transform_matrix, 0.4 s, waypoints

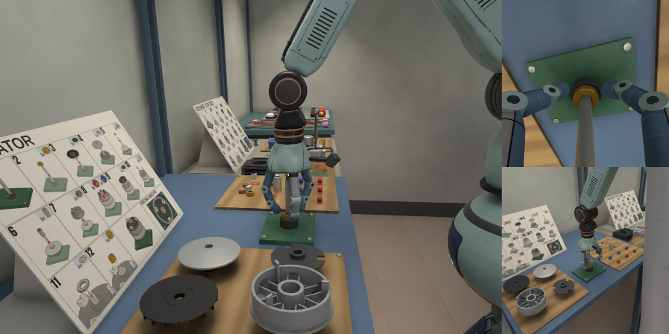R 383 136 43, 0 -1 -100, 42 91 -1, 42, tips 0 -29 146, 24 14 147, -25 15 147. Base. Camera 97 789 342, 48 -83 -27, -87 -49 -4
matrix: -0.908 0.420 -0.004 0.383 0.420 0.907 -0.009 0.136 0.000 -0.010 -1.000 0.043; gripper: 0.042; thumb: 0.000 -0.029 0.146; index: 0.024 0.014 0.147; middle: -0.025 0.015 0.147
base: 0.000 0.000 0.000

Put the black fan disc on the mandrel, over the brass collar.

matrix: -0.908 0.420 -0.002 0.384 0.420 0.908 -0.017 0.140 -0.005 -0.016 -1.000 0.122; gripper: 0.104; thumb: 0.000 -0.063 0.147; index: 0.055 0.031 0.147; middle: -0.055 0.032 0.147
